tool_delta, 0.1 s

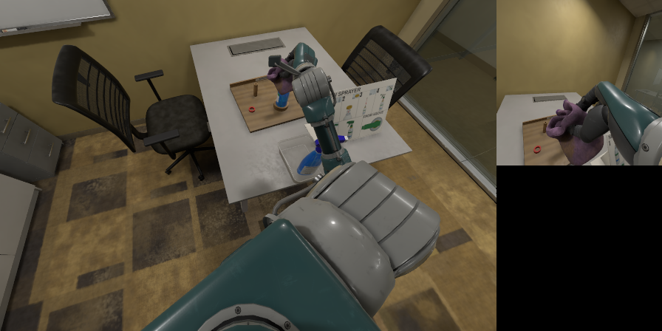R 125 358 564, -26 71 66, 41 -53 74, 19, tips 15 15 124, 22 49 125, 6 50 128, -13 49 122, -28 87 110. Base. Head -37 62. Camera 853, 0 88 47, 100 0 0

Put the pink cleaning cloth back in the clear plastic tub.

R447492528507476524485t504536490i497480490m499486492r501499500l501501500 B500500500 E500500
